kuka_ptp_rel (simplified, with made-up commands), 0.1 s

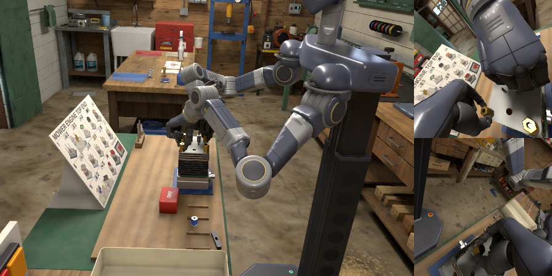R joints 32 67 -69 93 98 -91 -56, 403 -44 192, 0 0 -100, -40 92 0, 3, tips 15 33 124, 21 59 125, 7 44 72, -10 40 64, -21 39 58. L joints 33 62 -67 102 59 -79 8, 486 41 193, 0 0 -100, -66 75 0, 6, tips 15 -32 125, 15 -63 126, 6 -43 74, -10 -41 66, -21 -39 60. Torso joints 642. Base. Camera 457 1158 722, -4 -91 -41, -100 2 6

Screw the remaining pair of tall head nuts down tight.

R: PTP_REL {A1 2.06, A2 -0.98, A3 -0.50, A4 3.63, A5 -4.02, A6 2.86, A7 8.46}
R: GRIP(0.0)
R: SET_middle({middle_x 0.0, middle_y 0.1, middle_z -1.6})
R: SET_ring({ring_x 0.0, ring_y 0.0, ring_z -1.8})
R: SET_little({little_x 0.9, little_y 0.0, little_z -1.6})
L: PTP_REL {A1 0.00, A2 0.36, A3 0.77, A4 -2.38, A5 4.64, A6 0.34, A7 -7.74}
L: GRIP(0.0)
L: SET_thumb({thumb_x 0.0, thumb_y -2.9, thumb_z -1.3})
L: SET_index({index_x 0.2, index_y 3.0, index_z -1.4})
